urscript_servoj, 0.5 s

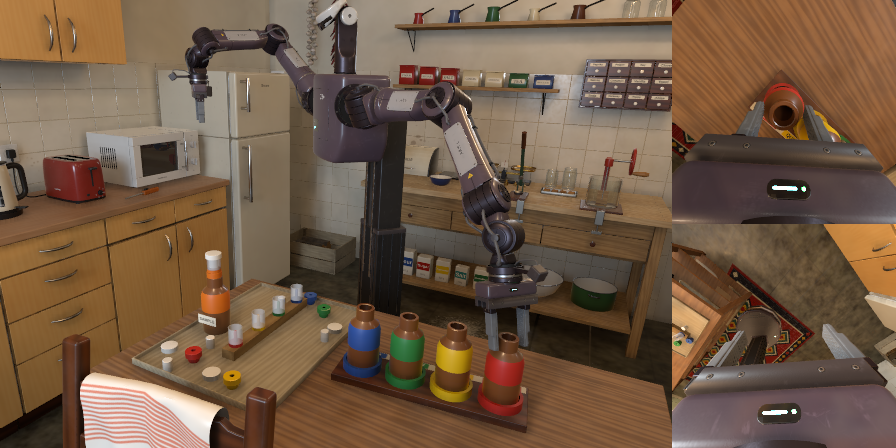R joints -26 142 29 92 -79 45 123, 488 -336 495, 0 0 -100, 0 -100 0, 110. L joints 67 110 -132 55 -22 25 -35, 6 844 158, 2 28 -96, 100 -6 0, 56. Torso joints 846. Base. Camera 613 1502 646, -33 -90 -29, -94 33 3
servoj([-0.4519, 2.4862, 0.5124, 1.6096, -1.3710, 0.7884, 2.1421]) # right
rq_move(0) # right
servoj([1.1757, 1.9150, -2.3009, 0.9617, -0.3923, 0.4293, -0.6062]) # left
rq_move(124) # left
set_torso([0.846])
set_base([0.000, 0.000, 0.0000])

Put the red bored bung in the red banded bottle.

servoj([-0.4531, 2.4873, 0.5119, 1.6073, -1.3709, 0.7892, 2.1411]) # right
servoj([0.9845, 2.0327, -1.9778, 1.1581, -0.5255, 0.3506, -0.6583]) # left
set_base([0.000, 0.000, 0.0001])
